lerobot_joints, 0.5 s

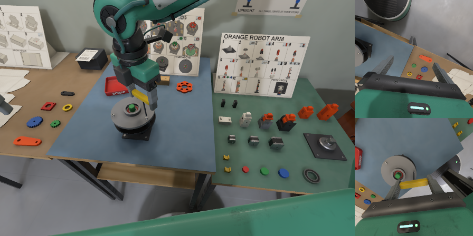R joints 138 7 -119 106 -46 63 122, 458 43 194, 2 0 -100, -72 -69 -1, 71. L joints 108 77 -79 120 108 -112 47, 421 400 236, 0 0 -100, 0 100 0, 110. Torso joints 506. Base. Camera 130 -8 492, 63 -9 -77, -14 -99 0
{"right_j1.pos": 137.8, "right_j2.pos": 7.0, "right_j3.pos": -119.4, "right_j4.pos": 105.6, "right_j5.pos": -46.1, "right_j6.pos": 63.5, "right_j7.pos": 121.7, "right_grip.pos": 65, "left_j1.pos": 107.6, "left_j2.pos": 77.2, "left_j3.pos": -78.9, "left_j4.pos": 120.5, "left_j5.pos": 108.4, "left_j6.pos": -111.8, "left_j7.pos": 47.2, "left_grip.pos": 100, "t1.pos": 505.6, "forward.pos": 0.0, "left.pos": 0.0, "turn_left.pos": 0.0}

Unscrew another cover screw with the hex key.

{"right_j1.pos": 138.5, "right_j2.pos": 6.0, "right_j3.pos": -121.4, "right_j4.pos": 106.1, "right_j5.pos": -44.9, "right_j6.pos": 61.2, "right_j7.pos": 130.0, "right_grip.pos": 56, "left_j1.pos": 107.6, "left_j2.pos": 77.2, "left_j3.pos": -78.9, "left_j4.pos": 120.4, "left_j5.pos": 108.4, "left_j6.pos": -111.8, "left_j7.pos": 47.2, "left_grip.pos": 100, "t1.pos": 505.4, "forward.pos": 0.0, "left.pos": 0.0, "turn_left.pos": 0.0}
